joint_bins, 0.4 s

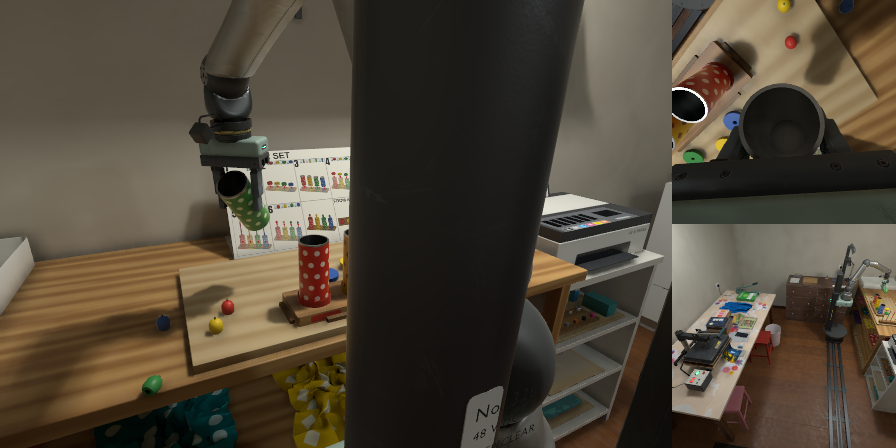R joints -21 17 -10 98 -1 61 49, 535 98 229, 7 -5 -100, 60 80 0, 57. Torso joints 468. Base. Camera -148 221 419, 86 -40 -33, -42 -91 1

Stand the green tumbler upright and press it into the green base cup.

128 128 128 128 128 128 127 110 128 128 121 128
